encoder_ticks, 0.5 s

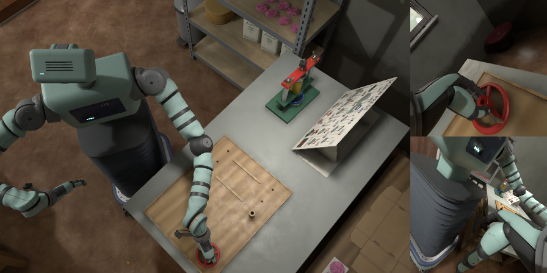R joints 46 76 -44 123 145 -87 -28, 312 -201 146, -27 0 -96, -25 97 7, 81, tips 13 -10 103, 18 89 104, 3 90 105. L joints 60 34 -39 59 49 -72 66, 690 248 36, 0 0 -100, -97 -23 0, 21, tips 12 -21 105, 18 -54 106, 4 -54 105. Torso joints 217. Base. Camera 898 263 1447, -45 7 -89, 28 96 -6
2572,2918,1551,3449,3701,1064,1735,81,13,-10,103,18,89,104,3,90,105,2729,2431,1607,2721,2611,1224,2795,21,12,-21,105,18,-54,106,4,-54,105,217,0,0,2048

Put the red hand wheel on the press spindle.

2572,2919,1551,3450,3701,1064,1734,81,13,-10,103,18,89,104,3,90,105,2651,2553,1667,2969,2683,996,3004,5,13,-34,102,17,-44,103,4,-50,104,217,0,0,2048
